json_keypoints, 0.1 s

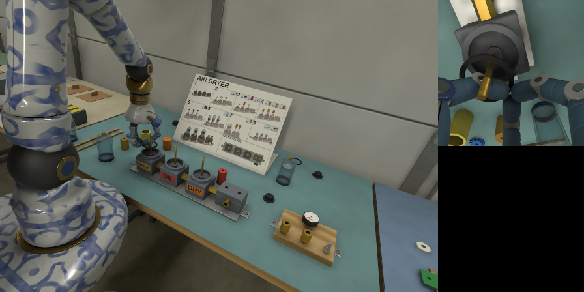R 375 63 93, -1 0 -100, -70 71 0, 3, tips 0 -11 132, 8 5 132, -7 5 132. Base. Camera -144 -449 510, 80 36 -48, 47 -87 13
{"arm": {"points": [376.0, 63.2, 213.2, 383.3, 54.6, 93.2, 367.1, 71.0, 93.2], "thumb": [0.0, -10.9, 132.5], "index": [7.6, 4.8, 131.8], "middle": [-7.2, 4.8, 131.7]}, "base": [0.0, 0.0, 0.000]}

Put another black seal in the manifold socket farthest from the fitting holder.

{"arm": {"points": [372.9, 66.1, 197.0, 379.5, 58.7, 77.0, 365.5, 72.9, 77.0], "thumb": [0.0, -6.0, 129.1], "index": [5.5, 0.0, 128.8], "middle": [-6.2, 0.0, 129.6]}, "base": [0.1, 0.0, 0.000]}
